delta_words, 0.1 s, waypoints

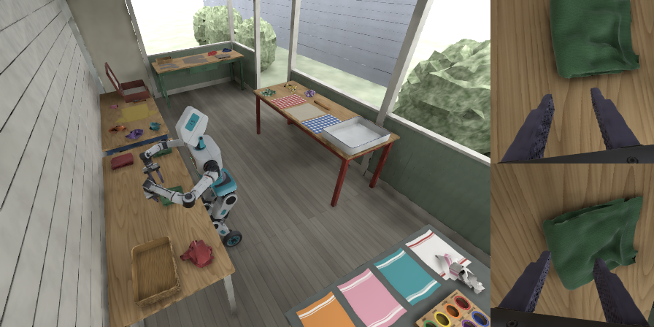R -800 1376 1447, 29 91 -30, 95 -25 16, 58. L -719 1350 1243, -1 93 36, 86 -18 48, 51. Base. Camera 1506, -3 64 77, 100 5 0

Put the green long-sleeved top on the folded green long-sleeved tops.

R left 6 up 3 away 3 tipnear 2 ccw 4 L left 4 down 2 away 6 cw 1 B500500500
